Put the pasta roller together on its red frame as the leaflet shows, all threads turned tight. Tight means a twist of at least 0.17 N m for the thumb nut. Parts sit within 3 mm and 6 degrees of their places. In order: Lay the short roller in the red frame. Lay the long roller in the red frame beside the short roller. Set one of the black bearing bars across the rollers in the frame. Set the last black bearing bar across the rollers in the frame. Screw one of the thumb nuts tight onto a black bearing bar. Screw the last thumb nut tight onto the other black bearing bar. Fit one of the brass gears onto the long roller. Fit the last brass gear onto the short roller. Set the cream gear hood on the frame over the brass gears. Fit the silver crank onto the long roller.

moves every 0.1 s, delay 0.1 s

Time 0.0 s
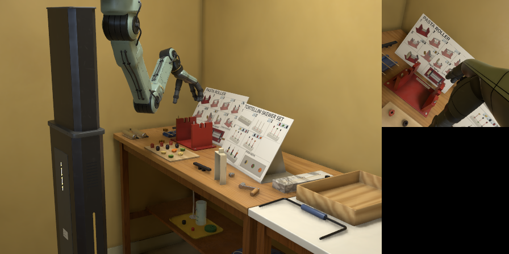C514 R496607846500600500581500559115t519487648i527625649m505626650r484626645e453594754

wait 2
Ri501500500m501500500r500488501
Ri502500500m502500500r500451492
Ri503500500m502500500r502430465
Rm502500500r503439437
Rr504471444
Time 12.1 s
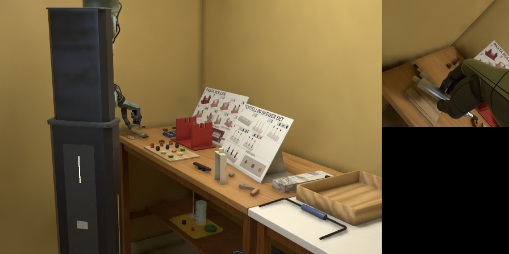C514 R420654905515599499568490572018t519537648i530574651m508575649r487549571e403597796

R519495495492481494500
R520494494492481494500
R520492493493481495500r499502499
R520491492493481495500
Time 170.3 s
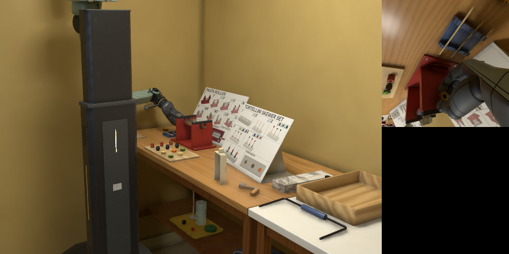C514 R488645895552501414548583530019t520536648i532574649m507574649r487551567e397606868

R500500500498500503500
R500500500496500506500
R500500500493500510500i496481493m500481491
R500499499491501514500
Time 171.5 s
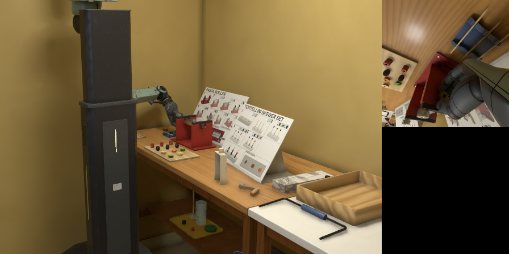C514 R490645892551500414524596515019t520536648i531575650m508574649r487551567e404603873

hold
hold
Rt501519494i499490497m499490496
Rt500501500i500499500m500499500
Rt500499500i500501500m500501500
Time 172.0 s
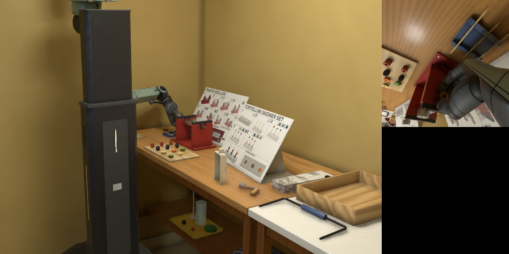C514 R490645892551500414524596515020t520535648i531575650m508574649r487551567e404603873

hold
Rt500500499i500501500m500501500
Ri500501500
Rt501496500i500505500m500505500r500500501
Rt501494501i499508500m500508500r500498506
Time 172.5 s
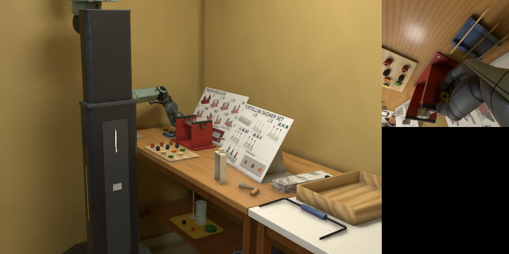C514 R490645892551500414524596515025t519533648i531577650m508577650r487551567e404603873

Rt500494501i500506500m500509500r500497508
Rt500498500i500503500m500504500r500497508
R498499503r500499506
R495499507t500501500m500498500r500500504
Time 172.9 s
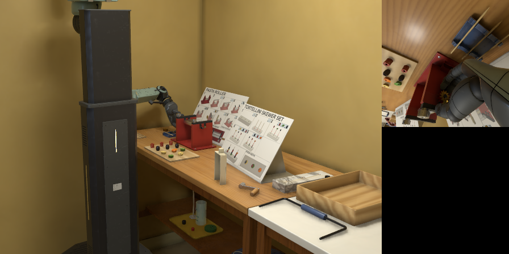C514 R490645892551500414524596515038t520527649i531584650m508585650r487548575e404603873

R492500512r500500503
R490500516r500500502
R491500515
R493500512
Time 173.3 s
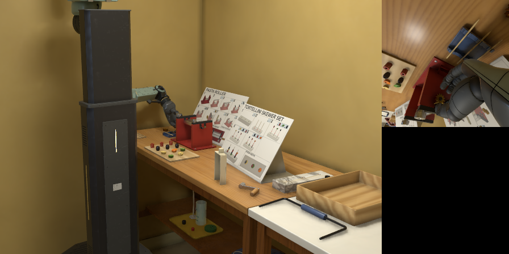C514 R487645897551500414524596515036t520528649i531584650m508584650r487548579e404602876

R495500507
R498500503
hold
hold
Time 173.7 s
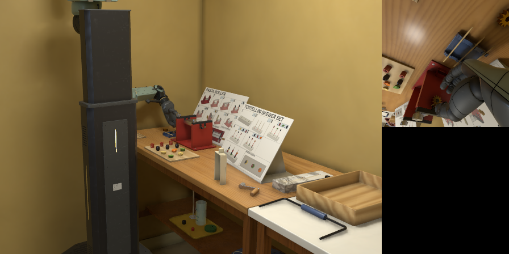C514 R485645901551500414524596515036t520528649i531584650m508583650r487548580e404600878

hold
R498499504504502501500t500499500i500502500m500502500
R496499510510504501500
R493498516517507501500i500501500
R491498520522510502500
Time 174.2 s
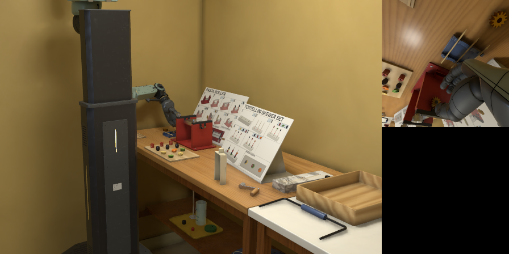C514 R484645903549507413524595521038t520528649i531585650m508585650r487548580e404600879

R491498522524511503500
R491498522524511503500
R491498522525511502500
R491498522525512502500
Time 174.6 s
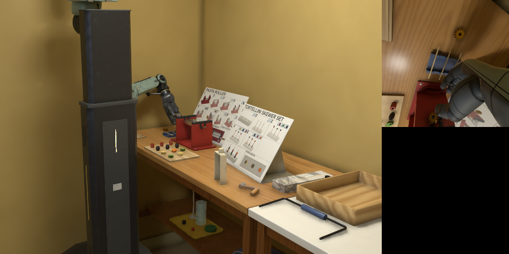C514 R479646913534539415526583549039t520528649i531585650m508585650r487548580e405600878

R490498521525512503500
R490499520525511503500
R490500519525511502500
R490500519525511502500
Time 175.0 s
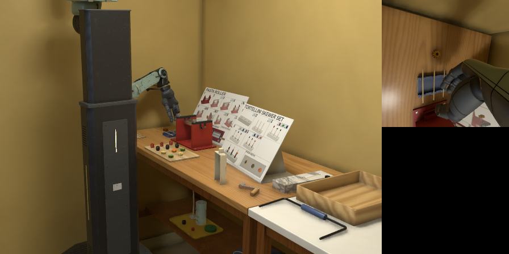C514 R475646922520567429533564570039t520527649i531585650m508585650r487548580e405602874

R490500519525511503500
R489501519525512503500
R489501519526512502500
R490502518525511502500
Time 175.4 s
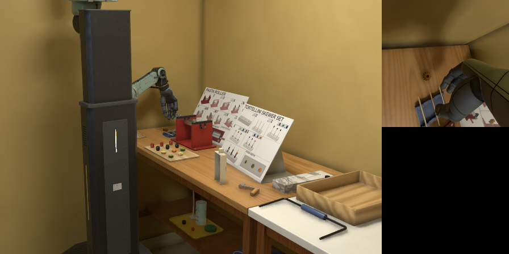C514 R470647932508590457545535582039t520527649i531585650m508585650r487548580e401606866

R490505516523510502500
R491509515520509502500
R494514509513506501500
R498516503506502500500
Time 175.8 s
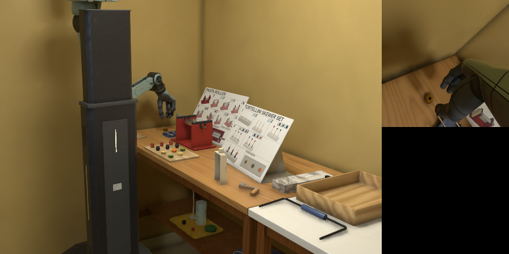C514 R465649942501600491558507581039t520527649i531585650m508585650r487548580e393610857

R500511501
hold
hold
hold
